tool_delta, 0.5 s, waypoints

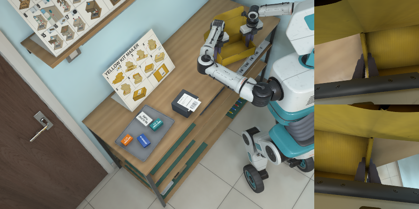R 383 1373 1305, 0 100 1, 94 0 35, 9. L 172 1367 1225, -1 100 1, 94 0 35, 9. Base. Camera 1400, -13 83 54, 99 15 0

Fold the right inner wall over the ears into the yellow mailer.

R499492499500498507496 L512493500500498506496
